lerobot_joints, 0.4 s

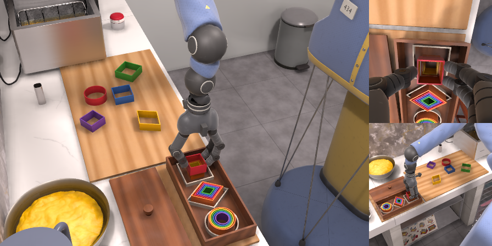R joints 109 16 -117 106 -62 9 7, 716 33 79, 4 4 -100, -99 14 -4, 46, tips 0 -35 177, 15 33 178, -15 34 178. Torso joints 642. Base. Camera 1139 752 958, -35 -66 -67, -88 47 0
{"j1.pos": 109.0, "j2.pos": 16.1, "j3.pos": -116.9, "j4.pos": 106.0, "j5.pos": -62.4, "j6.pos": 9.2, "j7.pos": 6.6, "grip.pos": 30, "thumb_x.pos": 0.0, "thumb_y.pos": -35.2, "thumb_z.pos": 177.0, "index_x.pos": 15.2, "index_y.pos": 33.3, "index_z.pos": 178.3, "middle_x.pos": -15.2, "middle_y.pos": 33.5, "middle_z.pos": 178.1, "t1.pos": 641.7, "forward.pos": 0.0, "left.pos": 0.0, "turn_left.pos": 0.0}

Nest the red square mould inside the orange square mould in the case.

{"j1.pos": 107.6, "j2.pos": 13.9, "j3.pos": -118.0, "j4.pos": 102.5, "j5.pos": -64.1, "j6.pos": 12.2, "j7.pos": 5.1, "grip.pos": 21, "thumb_x.pos": 0.0, "thumb_y.pos": -30.6, "thumb_z.pos": 176.1, "index_x.pos": 15.2, "index_y.pos": 30.2, "index_z.pos": 177.6, "middle_x.pos": -15.2, "middle_y.pos": 30.6, "middle_z.pos": 177.5, "t1.pos": 641.7, "forward.pos": 0.0, "left.pos": 0.0, "turn_left.pos": 0.0}
